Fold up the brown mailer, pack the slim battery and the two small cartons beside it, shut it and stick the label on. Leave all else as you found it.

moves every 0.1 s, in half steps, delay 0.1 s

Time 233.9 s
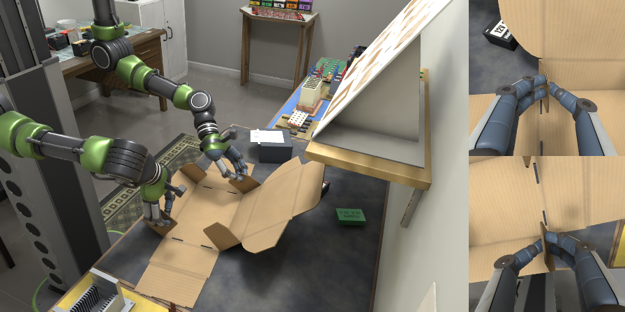C534 R461652405508600497463500407000t500492644i512505645m488508645e368584416 L508648447565571473462500407000t500507645i512491646m488493645e409584519

hold
hold
hold
R509512499500500500500 L490512507499500498500
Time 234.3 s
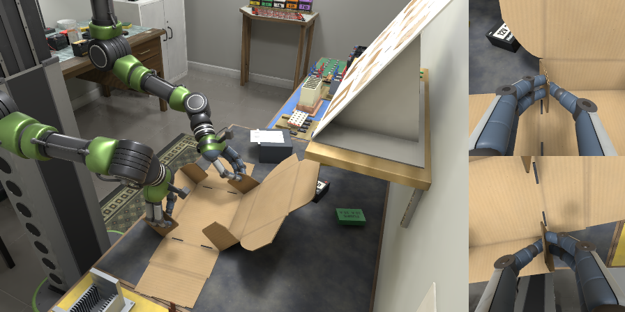C534 R461652404505600498463500407000t500492644i512505645m488508645e371584415 L508648447568568472462500407000t500507645i512491646m488493645e407583521

R517514496500498500500 L484516512495498493500
R523516494500496500500 L476518514493498490500
R524518493500496500500 L474520516493498490500
R525520494500496500500 L473522517495498489500
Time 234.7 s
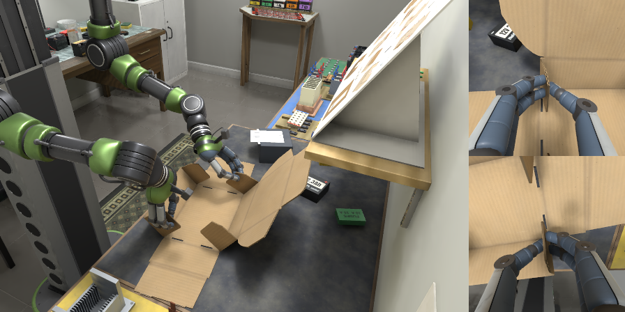C534 R463652404505600498465500406000t500492644i512505646m488507645e373584414 L506649448571564471463499407000t500507645i512492646m488493646e405583522

R525522494500496500500 L473524517495498489500
R525524494500494500500 L474524516495498489500
R523524494499494498500i500483491m500482493 L474526516495498489500
R521526495 L476528514493498490500
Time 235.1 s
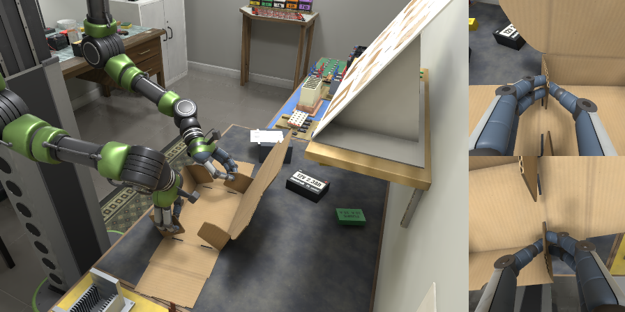C534 R467654402504600499468500405000t500492644i512506646m488507643e378584413 L502650450576558471465499407000t500507645i512492645m488493646e401583525

R521528495499496498500 L475530517493498490500
R518530495500496497500m500483495 L474532516493498490500i500519492
R517530496500494497500 L477532516496498491500
L482530513495498489500
